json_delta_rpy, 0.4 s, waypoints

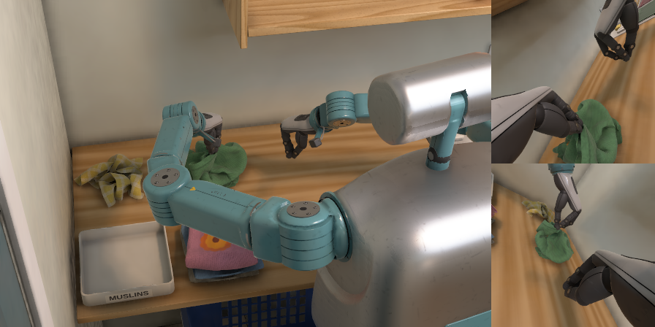R 570 18 107, 8 3 -100, 89 44 8, 0, tips 13 42 123, 22 49 125, 4 50 125. L 652 198 113, 10 -10 -99, -72 68 -14, 0, tips 13 -42 125, 21 -48 125, 2 -50 125. Base. Camera -682 648 1234, 71 -29 -64, -37 -93 1

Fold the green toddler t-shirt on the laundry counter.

{"right": {"position": {"x": -0.8, "y": 0.7, "z": 0.5}, "rotation": {"roll": 0.3, "pitch": -0.1, "yaw": 0.1}, "thumb": {"thumb_x": 1.4, "thumb_y": 3.2, "thumb_z": -1.0}, "index": {"index_x": 0.4, "index_y": 2.1, "index_z": 0.0}, "middle": {"middle_x": -0.3, "middle_y": -0.3, "middle_z": -0.1}}, "left": {"position": {"x": -0.8, "y": 0.4, "z": -0.1}, "rotation": {"roll": 0.1, "pitch": -0.1, "yaw": 0.0}, "thumb": {"thumb_x": 6.2, "thumb_y": -34.7, "thumb_z": -18.0}, "index": {"index_x": -2.1, "index_y": 22.4, "index_z": -11.3}, "middle": {"middle_x": 2.4, "middle_y": 11.3, "middle_z": -5.9}}, "base": {"forward": -54.8, "left": -36.8, "turn_left": -9.1}}
